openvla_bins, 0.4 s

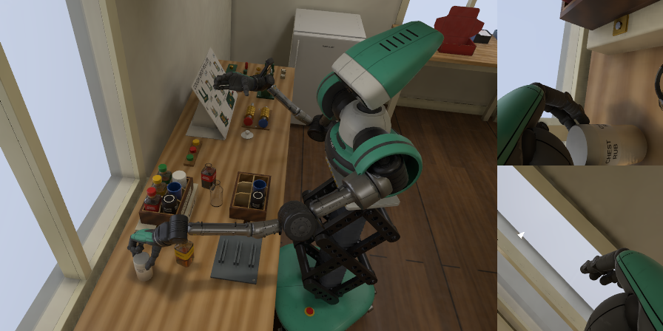R -60 -290 1357, -20 55 -81, -91 -42 -6, 96, tips 15 -12 123, 21 106 124, 4 106 125, -13 107 122, -28 104 102. L -327 286 1134, -39 86 33, 67 51 -54, 46, tips 15 -13 125, 24 -75 126, 6 -74 125, -10 -41 66, -22 -39 60. Base. Camera 1061, 5 -75 -66

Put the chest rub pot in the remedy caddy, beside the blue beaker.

128 128 128 128 128 128 255 128 128 128 128 128 128 128 128 128 128 128 128 128 128 128 129 118 119 128 128 128 77 129 118 126 127 133 127 128 133 127 128 128 124 129 128 126 128 128 128
